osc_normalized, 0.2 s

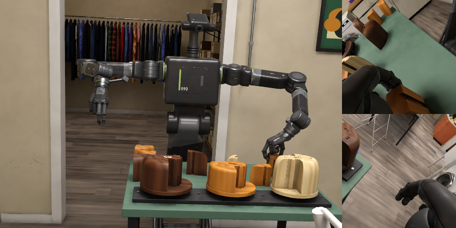R 418 -418 264, 0 0 -100, 100 0 0, 70, tips 15 4 125, 24 89 126, 7 89 125, -9 40 66, -22 39 60. L 315 382 84, 0 0 -100, 2 100 0, 41, tips 15 -18 124, 24 -74 125, 6 -74 125, -10 -40 61, -21 -40 55. Base. Camera 2022 -219 623, -98 6 -20, 5 100 5

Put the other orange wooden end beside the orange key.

[0.000, 0.000, 0.000, 0.000, 0.000, 0.000, -0.45, 0.000, 0.000, 0.000, 0.000, 0.000, 0.000, 0.000, 0.000, 0.000, 0.000, 0.000, 0.000, 0.000, 0.000, 0.000, 0.091, -0.059, 0.226, 0.000, -0.002, 0.123, 0.46, 0.000, 0.000, 0.000, 0.000, 0.000, 0.000, 0.000, 0.000, 0.000, 0.000, 0.000, 0.000, -0.005, -0.004, -0.009, 0.000, 0.000, 0.000]
